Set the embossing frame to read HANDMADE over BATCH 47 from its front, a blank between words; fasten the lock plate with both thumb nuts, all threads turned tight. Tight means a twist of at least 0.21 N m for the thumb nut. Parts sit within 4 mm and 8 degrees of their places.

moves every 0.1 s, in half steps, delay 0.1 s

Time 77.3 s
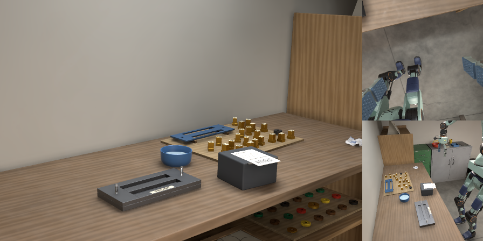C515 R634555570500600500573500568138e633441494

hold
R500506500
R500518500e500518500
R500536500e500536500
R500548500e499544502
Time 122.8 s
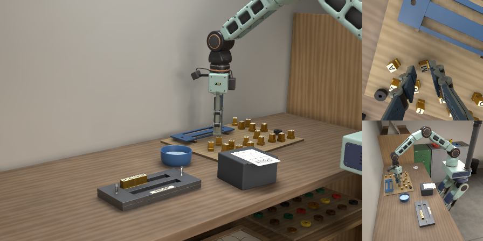C515 R533609648500600500518500598028e588494597

R501528503
R500524500502500501479
R500514500
hold
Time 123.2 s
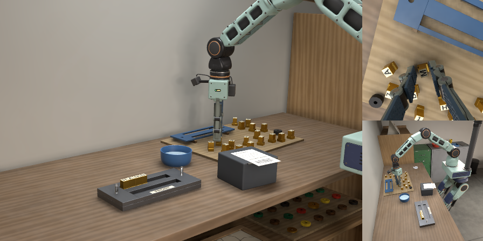C515 R533614648500600501518499598025e587496599

hold
hold
hold
R500496500
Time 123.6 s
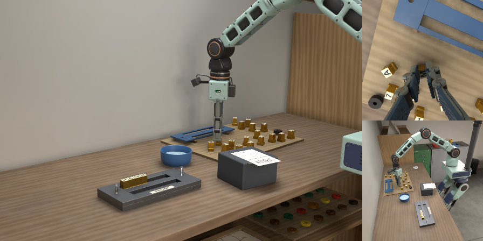C515 R533615648500600501518499598014e587496599

R500470500
R498444499500502500500
R496442491500508500500
R489456478498516499500
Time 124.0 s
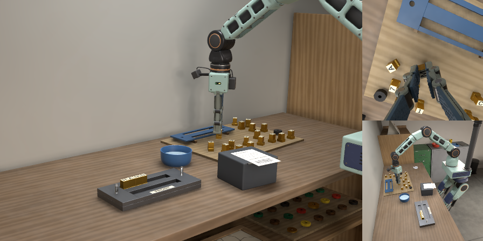C515 R533607648500600501519499598014e588493597

R477466457498530499500
R465470437500544500500
R454474415500558500500
R446480400500570500500
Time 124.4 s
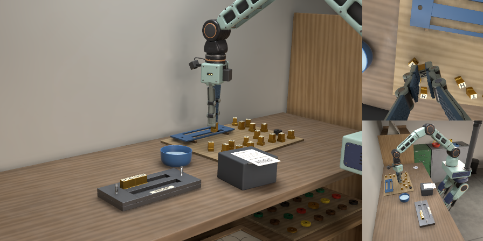C515 R527600637500600501544500590014e587488590

R441488393500578500500
R441494393500578500500
R440498390500578500500
R440500390499578502500
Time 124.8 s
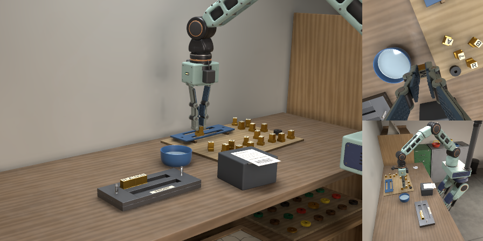C515 R514597614500600501586500551014e579484575

R442500391499578502500
R443500389497580501500
R441502393500578500500
R440502390500580500500
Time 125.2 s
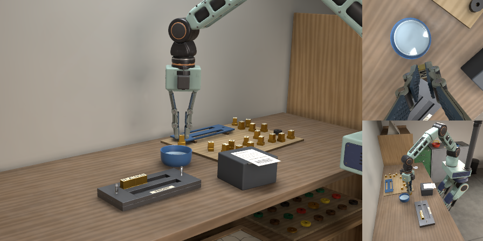C515 R501597590500600500600500494014e572485559

R442506391499578502500
R445514397501574503500
R452518410499564502500
R461520428499552502500
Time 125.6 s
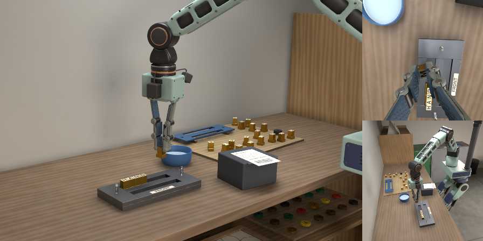C515 R489600566500600500581500441014e564490544

R473522452499536502500
R485526472500522500500
R494532490
R497538496
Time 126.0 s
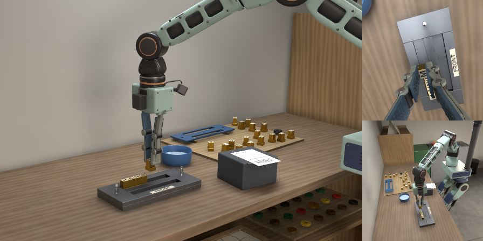C515 R484605557500600500564500423014e560496537

R500526500
hold
hold
hold
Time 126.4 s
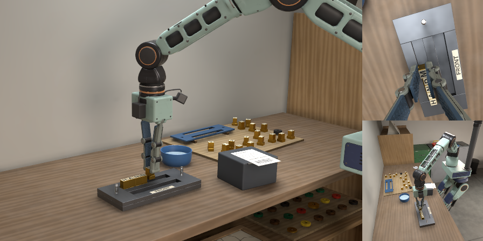C515 R484610557500600500564500423014e559499537

R498500499500502500500
R497500496
R495502493
R494504490
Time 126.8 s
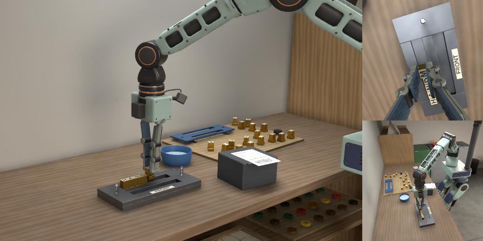C515 R483610557500600500563500423014e559499537

R497506494
R498508499
R500510500
R500512500
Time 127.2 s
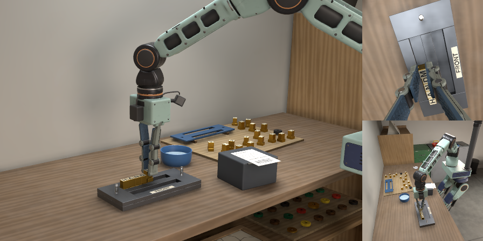C515 R483611556500600500563500423014e558501536

R500510500
R500510500
R500506500
hold
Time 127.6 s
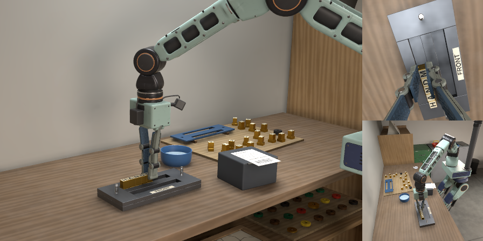C515 R483613556500600500563500423014e557502536

hold
R500502500500502500514
hold
hold
hold
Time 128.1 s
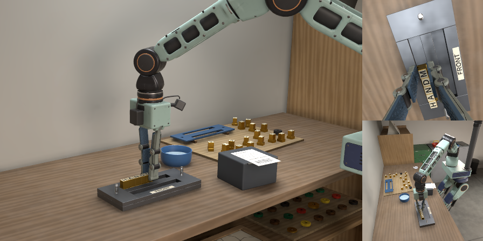C515 R483614556500600500563500422025e557502536

R500488500
R500468500
R503458506500492500500
R510462519500482500500
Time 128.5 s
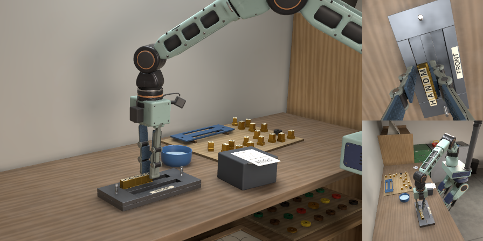C515 R483612556500600500563500422028e558500536

R523472542500462500500
R538476570500436500500
R551482592501416498500
R558488609501402498500
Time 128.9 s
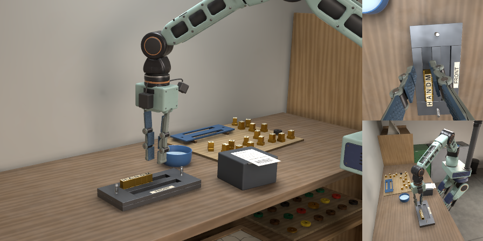C515 R488604564500600500583501444028e562493542

R561494613499394497500
R565496617499390497500
R564498615498392499500
R562500614500392500500
